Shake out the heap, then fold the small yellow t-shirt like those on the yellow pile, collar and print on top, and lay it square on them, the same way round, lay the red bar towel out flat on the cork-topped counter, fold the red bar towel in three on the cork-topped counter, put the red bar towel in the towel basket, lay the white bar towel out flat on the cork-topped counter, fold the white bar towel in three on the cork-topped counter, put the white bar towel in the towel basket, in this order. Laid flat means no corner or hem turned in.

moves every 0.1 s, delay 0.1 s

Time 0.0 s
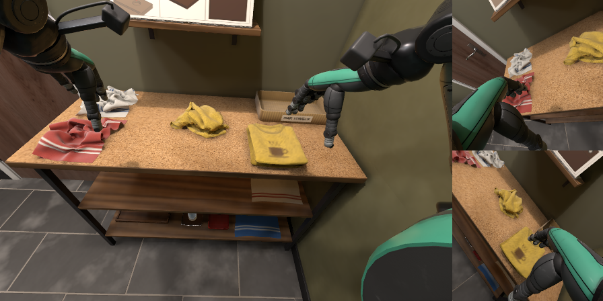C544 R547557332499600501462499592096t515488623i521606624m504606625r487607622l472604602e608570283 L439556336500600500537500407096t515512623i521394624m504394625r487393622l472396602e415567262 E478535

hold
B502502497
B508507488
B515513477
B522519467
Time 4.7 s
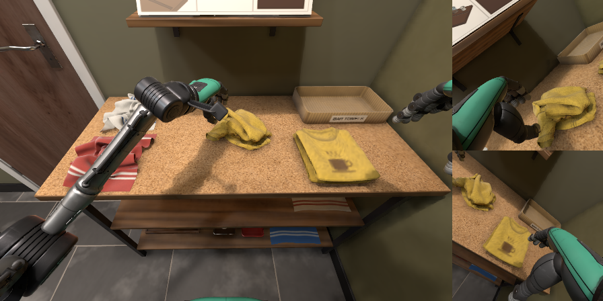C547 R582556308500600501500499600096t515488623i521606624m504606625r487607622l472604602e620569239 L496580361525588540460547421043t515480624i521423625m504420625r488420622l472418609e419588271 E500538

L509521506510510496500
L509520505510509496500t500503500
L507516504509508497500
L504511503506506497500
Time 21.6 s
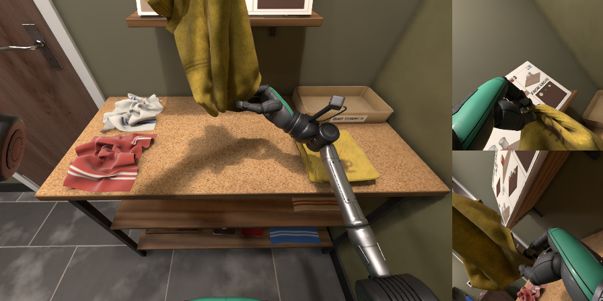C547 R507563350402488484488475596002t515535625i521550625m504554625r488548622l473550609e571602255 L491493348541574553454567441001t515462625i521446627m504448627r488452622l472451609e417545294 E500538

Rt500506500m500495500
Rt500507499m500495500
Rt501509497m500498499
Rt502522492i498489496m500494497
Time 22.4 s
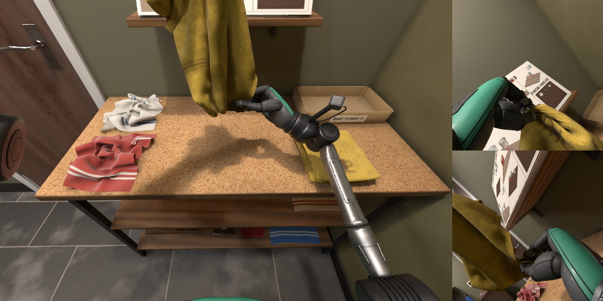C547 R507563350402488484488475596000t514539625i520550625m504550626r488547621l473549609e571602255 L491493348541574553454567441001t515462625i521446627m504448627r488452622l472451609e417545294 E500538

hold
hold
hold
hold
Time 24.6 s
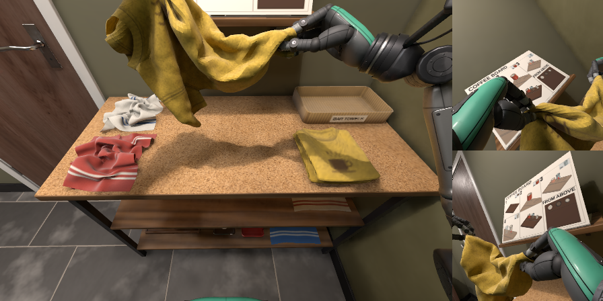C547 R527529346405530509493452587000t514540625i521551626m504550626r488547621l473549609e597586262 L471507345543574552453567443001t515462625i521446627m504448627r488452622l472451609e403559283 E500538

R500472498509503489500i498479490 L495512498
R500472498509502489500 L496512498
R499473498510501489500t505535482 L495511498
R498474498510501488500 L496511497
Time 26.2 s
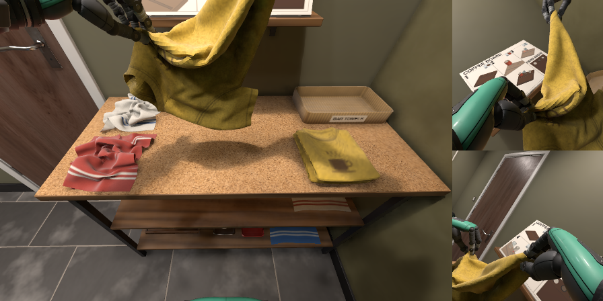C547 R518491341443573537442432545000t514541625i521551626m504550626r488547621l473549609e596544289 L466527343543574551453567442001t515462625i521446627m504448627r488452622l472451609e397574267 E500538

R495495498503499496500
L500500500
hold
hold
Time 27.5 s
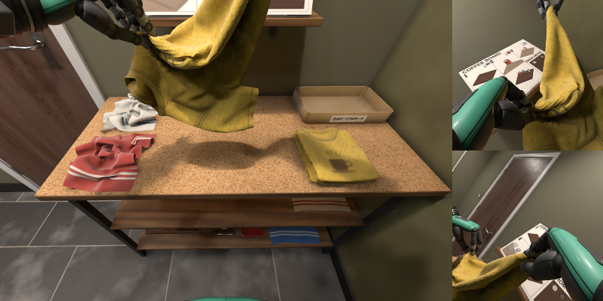C547 R517490341445574538439433543000t514541625i521551626m504550626r488547621l473549609e595542289 L466528343543575551453567442001t515462625i521446627m504448627r488452622l472451609e397574267 E500538

Lt504468485i498518492m501509495r500498500l499497501
Lt502489494i499502497m500495498r499489501l498487502
Lt500512499i500486500m500484499r499480500l499475501
Lt500520500i500482500m500481499r500480500l500478499
Lt500523500i500481499m500483499l502486498
Lt500511500i500490499m500491500r501491499l502493499
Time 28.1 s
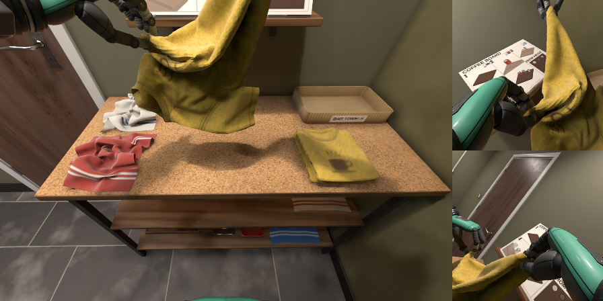C547 R517490341445574538439433543000t514541625i521551626m504550626r488547621l473549609e595542289 L466528343543575551453567442021t515470624i521435626m504434626r487434622l471430611e397574267 E500538

Li500497499m500497500
Lt500499500
hold
hold
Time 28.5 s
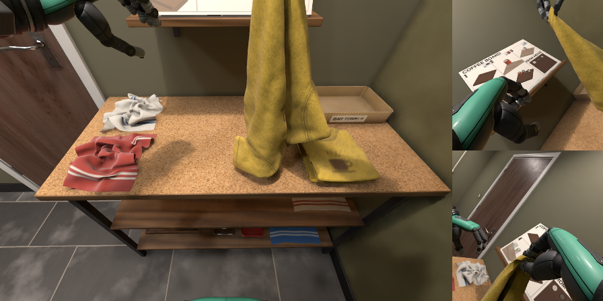C547 R517490341445574538439433543000t514541625i521551626m504550626r488547621l473549609e595542289 L466527343543575551453567442041t515482624i521425625m504425625r488426621l472423610e397574267 E500538

hold
hold
R500497499 L498500498t500501500i500499500m500499500r500498500l500499500
R497488499501499501500 L487503491t500507500i500493500m500494500r500493500l500494500
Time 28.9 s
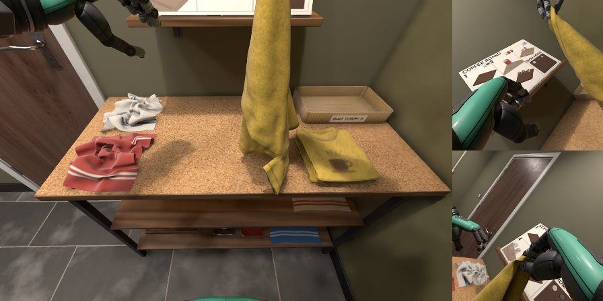C547 R517490341445574538439433543000t514541625i521551626m504550626r488547621l473549609e595542289 L466528343543575551453567442041t515481624i521426625m504425625r488425621l472423610e397574267 E500538

R493478499501499502500 L475506484t500510500i500490500m500491500r500490500l500491500
R491473499501500502500 L469507481t500508500
R492473499502501502500 L468507480e494513473
R493473499 L469507480500500500500
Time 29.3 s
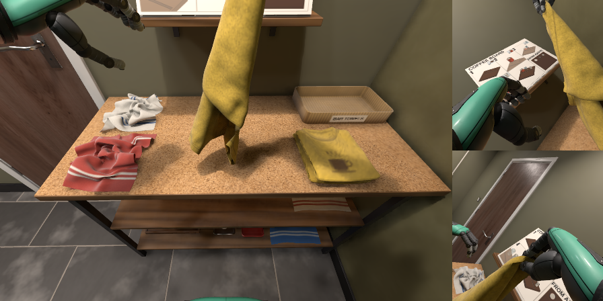C547 R514481341443573539440431541000t514541625i521551626m504550626r488547621l473549609e591535292 L455530336542574552453567443059t515490624i521416625m504417625r488416621l472414610e393578255 E500538

R494475499501500502500 L473507482
R496484499 L483505489
L494502496
hold
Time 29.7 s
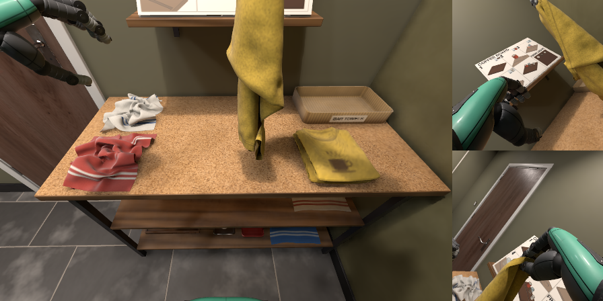C547 R512473340442571540442430541000t514541625i521551626m504550626r488547621l473549609e588530294 L446533330543574552453567443060t515491624i521416625m504416625r488415621l472413610e393582249 E500538

hold
hold
hold
hold
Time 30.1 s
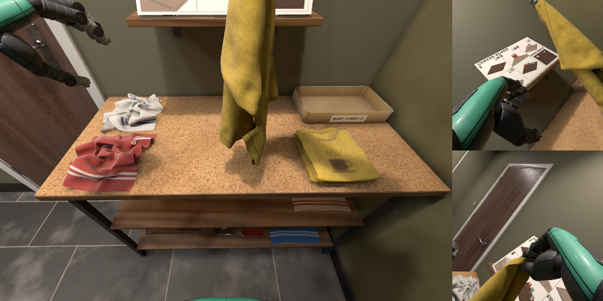C548 R512473340442571540442429541000t514541625i521551626m504550626r488547621l473549609e588530294 L446533330543574552453567443060t515491624i521416625m504416625r488415621l472413610e393582249 E500538

hold
hold
hold
hold
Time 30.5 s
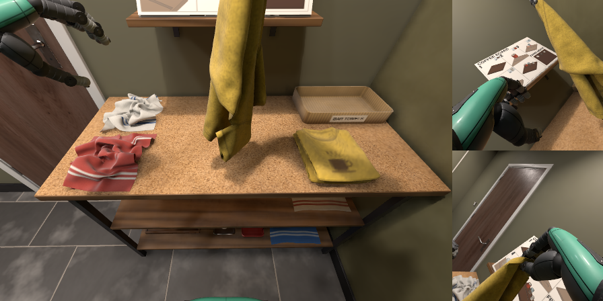C548 R512473340442571540442429541000t514541625i521551626m504550626r488547621l473549609e588530294 L446533330543574552453567443060t515491624i521416625m504416625r488415621l472413610e393582249 E500538

hold
hold
hold
hold
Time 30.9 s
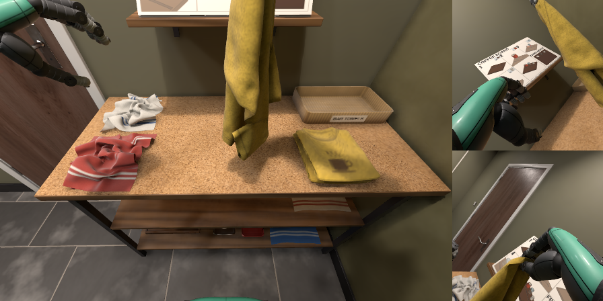C547 R512473340442571540442429541000t514541625i521551626m504550626r488547621l473549609e588530294 L446533330543574552453567443060t515491624i521416625m504416625r488415621l472413610e393582249 E500538

hold
hold
hold
hold
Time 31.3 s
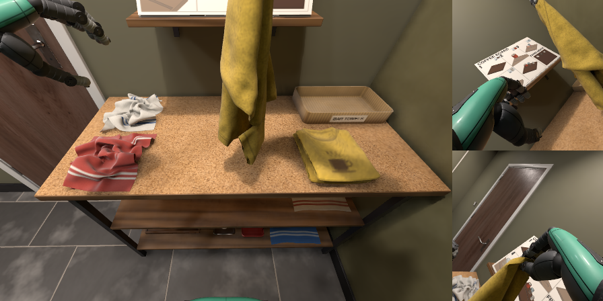C547 R512473340442571540442429541000t514541625i521551626m504550626r488547621l473549609e588530294 L446533330543574552453567443060t515491624i521416625m504416625r488415621l472413610e393582249 E500538

hold
hold
hold
hold
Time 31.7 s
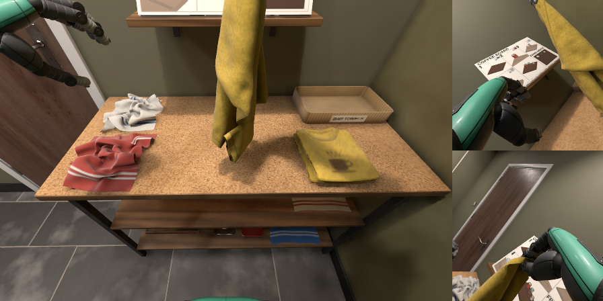C547 R512473340442571540442429541000t514541625i521551626m504550626r488547621l473549609e588530294 L446533330543574552453567443060t515491624i521416625m504416625r488415621l472413610e393582249 E500538

hold
hold
hold
hold
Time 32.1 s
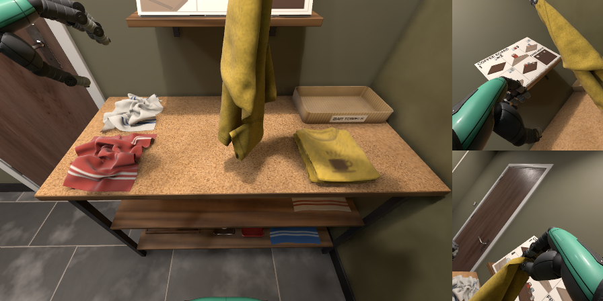C547 R512473340442571540442429541000t514541625i521551626m504550626r488547621l473549609e588530294 L446533330543574552453567443060t515491624i521416625m504416625r488415621l472413610e393582249 E500538

hold
hold
hold
hold
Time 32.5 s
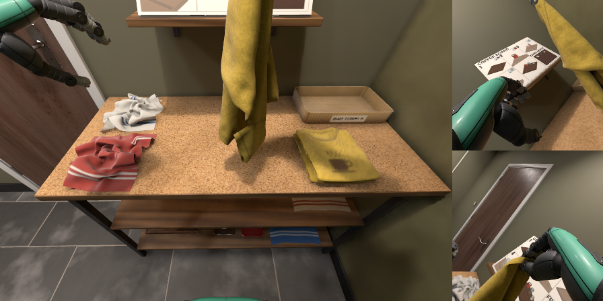C547 R512473340442571540442429541000t514541625i521551626m504550626r488547621l473549609e588530294 L446533330543574552453567443060t515491624i521416625m504416625r488415621l472413610e393582249 E500538

hold
hold
hold
hold
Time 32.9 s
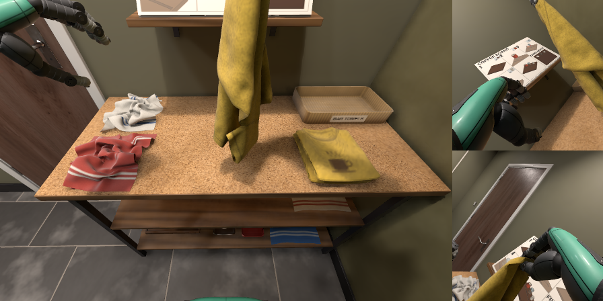C547 R512473340442571540442429541000t514541625i521551626m504550626r488547621l473549609e588530294 L446533330543574552453567443060t515491624i521416625m504416625r488415621l472413610e393582249 E500538

hold
hold
hold
hold
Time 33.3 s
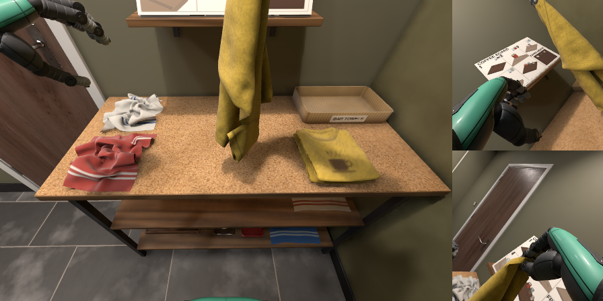C547 R512473340442571540442429541000t514541625i521551626m504550626r488547621l473549609e588530294 L446533330543574552453567443060t515491624i521416625m504416625r488415621l472413610e393582249 E500538

hold
hold
hold
hold
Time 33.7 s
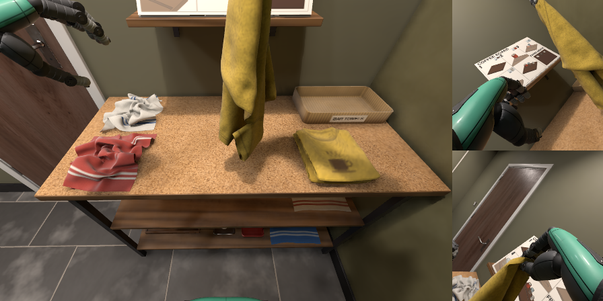C547 R512473340442571540442429541000t514541625i521551626m504550626r488547621l473549609e588530294 L446533330543574552453567443060t515491624i521416625m504416625r488415621l472413610e393582249 E500538

hold
hold
hold
hold
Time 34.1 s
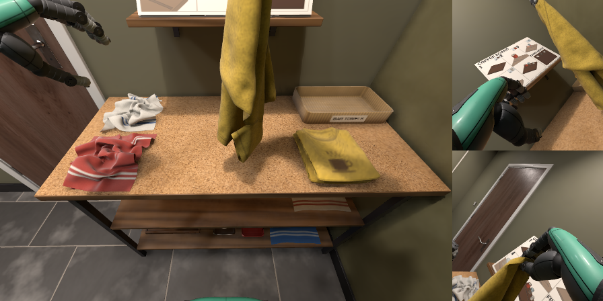C547 R512473340442571540442429541000t514541625i521551626m504550626r488547621l473549609e588530294 L446533330543574552453567443060t515491624i521416625m504416625r488415621l472413610e393582249 E500538

hold
hold
hold
hold
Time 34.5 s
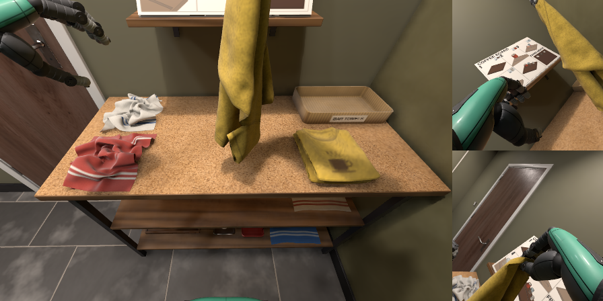C547 R512473340442571540442429541000t514541625i521551626m504550626r488547621l473549609e588530294 L446533330543574552453567443060t515491624i521416625m504416625r488415621l472413610e393582249 E500538

hold
hold
hold
hold
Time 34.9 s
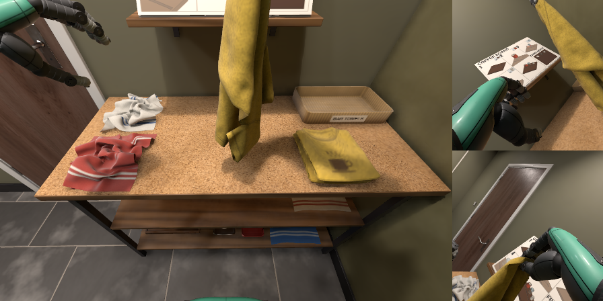C547 R512473340442571540442429541000t514541625i521551626m504550626r488547621l473549609e588530294 L446533330543574552453567443060t515491624i521416625m504416625r488415621l472413610e393582249 E500538

hold
hold
hold
hold
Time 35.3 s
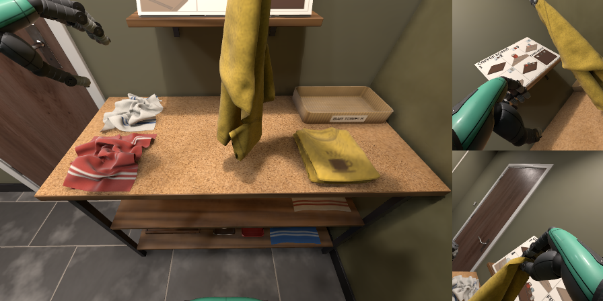C547 R512473340442571540442429541000t514541625i521551626m504550626r488547621l473549609e588530294 L446533330543574552453567443060t515491624i521416625m504416625r488415621l472413610e393582249 E500538

hold
hold
hold
hold
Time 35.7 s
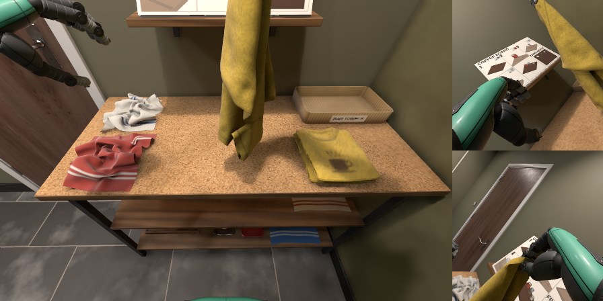C547 R512473340442571540442429541000t514541625i521551626m504550626r488547621l473549609e588530294 L446533330543574552453567443060t515491624i521416625m504416625r488415621l472413610e393582249 E500538

hold
hold
hold
hold
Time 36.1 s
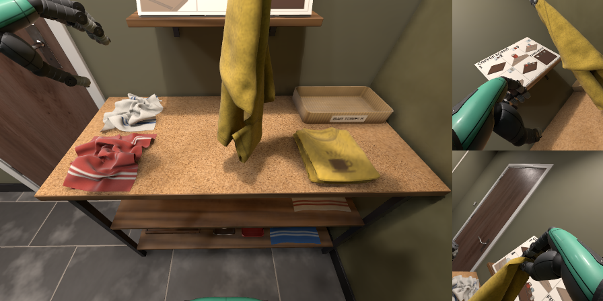C547 R512473340442571540442429541000t514541625i521551626m504550626r488547621l473549609e588530294 L446533330543574552453567443060t515491624i521416625m504416625r488415621l472413610e393582249 E500538

hold
hold
hold
hold
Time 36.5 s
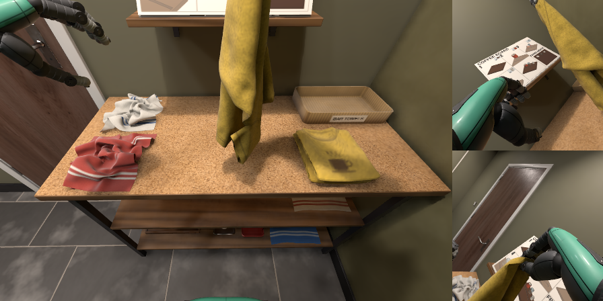C547 R512473340442571540442429541000t514541625i521551626m504550626r488547621l473549609e588530294 L446533330543574552453567443060t515491624i521416625m504416625r488415621l472413610e393582249 E500538

hold
hold
hold
hold
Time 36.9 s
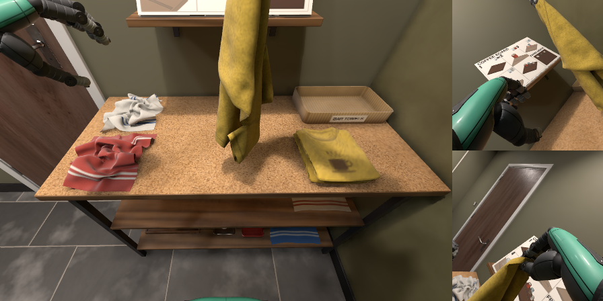C547 R512473340442571540442429541000t514541625i521551626m504550626r488547621l473549609e588530294 L446533330543574552453567443060t515491624i521416625m504416625r488415621l472413610e393582249 E500538

hold
hold
hold
hold
hold
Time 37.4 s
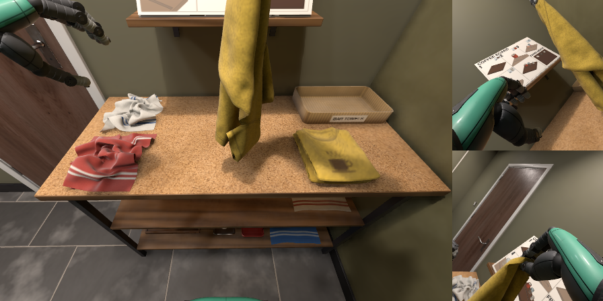C547 R512473340442571540442429541000t514541625i521551626m504550626r488547621l473549609e588530294 L446533330543574552453567443060t515491624i521416625m504416625r488415621l472413610e393582249 E500538

hold
hold
hold
hold
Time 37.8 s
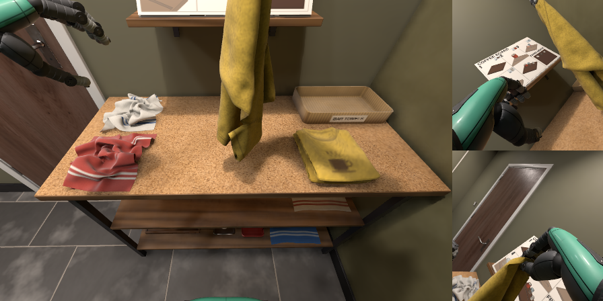C547 R512473340442571540442429541000t514541625i521551626m504550626r488547621l473549609e588530294 L446533330543574552453567443060t515491624i521416625m504416625r488415621l472413610e393582249 E500538

hold
hold
hold
hold
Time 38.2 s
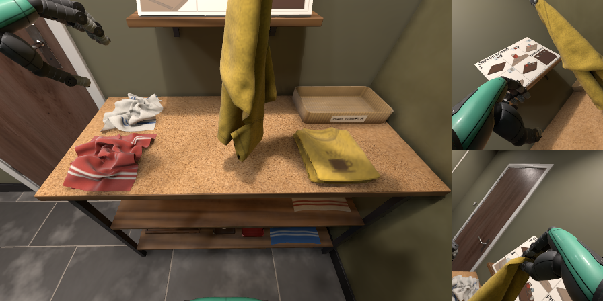C547 R512473340442571540442429541000t514541625i521551626m504550626r488547621l473549609e588530294 L446533330543574552453567443060t515491624i521416625m504416625r488415621l472413610e393582249 E500538

hold
R499499498501496500500 L501502502500502499500
R498499496501492501500 L502505506501505499500
R496499494500488502500 L503507509501508499500
R494499493500485502500 L505509511501509498500
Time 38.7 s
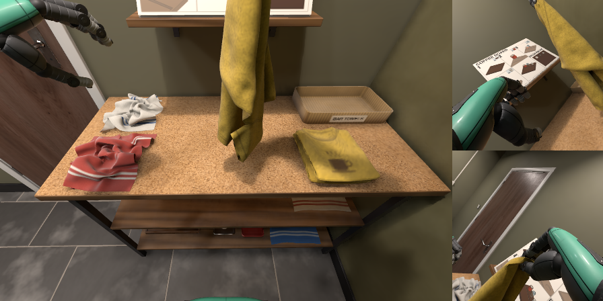C547 R511472339438570536440429535000t514541625i521551626m504550626r488547621l473549609e586532295 L447534332546573550450568446060t515491624i521416625m504416625r488415621l472413610e394583250 E500538

R493498492500483502500 L505511512501509498500
R494498492500483502500 L505511512501510498500
R494498491500484503500 L504510512502510498500
R493499491500484503500 L505510512502510498500
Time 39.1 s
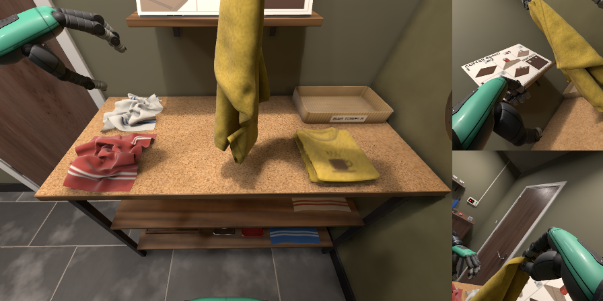C547 R508472335429568519435427520000t514541625i521550626m504550626r488547621l473549609e580533297 L449538337555571543445570455060t515491624i521416625m504416625r488415621l472413610e398585254 E500538

R493499492500483502500 L505510511501510498500
R494499492500483502500 L505510511501509498500
R493498491500484502500 L505510512501509498500
R493498492501484502500m501489494 L505510512501510498500
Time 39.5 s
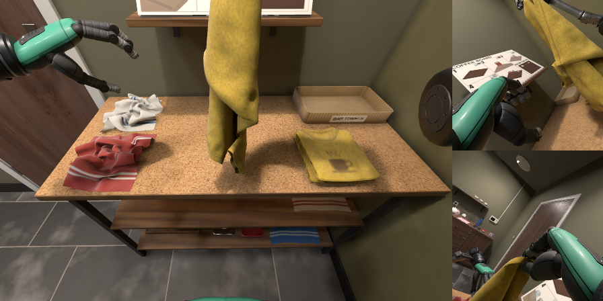C548 R505471331424565501435424503000t514541625i521550626m504551626r488547621l473549609e573532299 L452543342563569536441573465060t515491624i521416625m504416625r488415621l472413610e402585259 E500538

R493498492501484502500 L505510512501510498500
R493498491500484502500e489491502 L505510512501510498500
R493498491500484502500e492491500 L505510512502510498500
R493499492500484502500e489489501 L505510511502509498500
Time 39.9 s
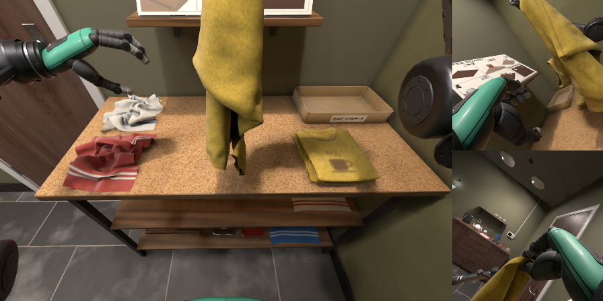C548 R502471326425563483438423487000t514541625i521550626m505551626r488547621l473549609e568529300 L454547347570566527439575475060t515491624i521416625m504416625r488415621l472413610e407584266 E500538

R494499494500487502500e489491501 L505508509501507499500
R496499496500491502500e493495500 L503506506500505499500
R498499497500495501500 L502502503
L501500501500501500500
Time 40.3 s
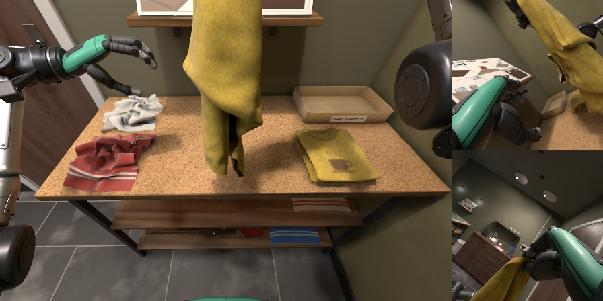C548 R500470324427561470443421477000t514541625i521550626m505551626r488547621l473549609e564526300 L456550350574564520438577483060t515491624i521416625m504416625r488415621l472413610e409583270 E500538

hold
hold
hold
hold
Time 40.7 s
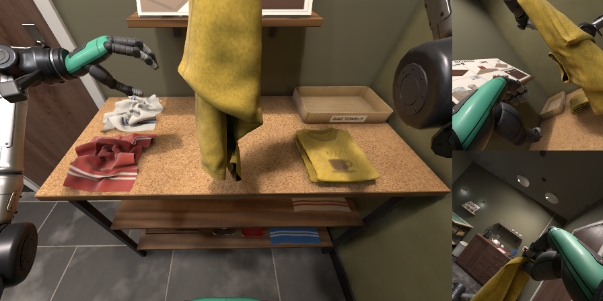C547 R499470324427561470443421477000t514541625i521550626m505551626r488547621l473549609e564526300 L456550350574564520438577483060t515491624i521416625m504416625r488415621l472413610e409583270 E500538

hold
hold
hold
hold
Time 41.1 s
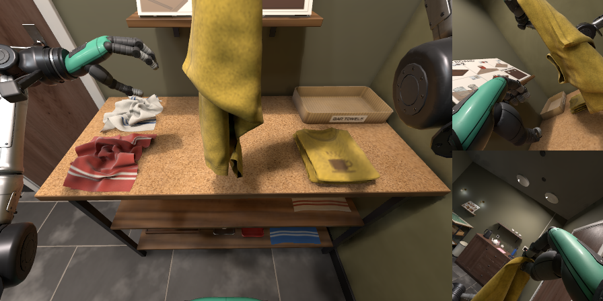C547 R499470324427561470443421477000t514541625i521550626m505551626r488547621l473549609e564526300 L456550350574564520438577483060t515491624i521416625m504416625r488415621l472413610e409583270 E500538

hold
hold
hold
hold
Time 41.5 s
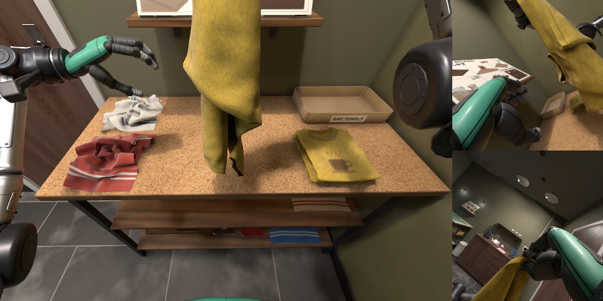C547 R499470324427561470443421477000t514541625i521550626m505551626r488547621l473549609e564526300 L456550350574564520438577483060t515491624i521416625m504416625r488415621l472413610e409583270 E500538

hold
hold
hold
hold
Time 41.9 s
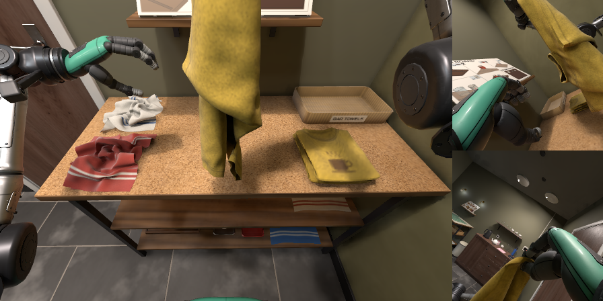C547 R499470324427561470443421477000t514541625i521550626m505551626r488547621l473549609e564526300 L456550350574564520438577483060t515491624i521416625m504416625r488415621l472413610e409583270 E500538

hold
hold
hold
hold
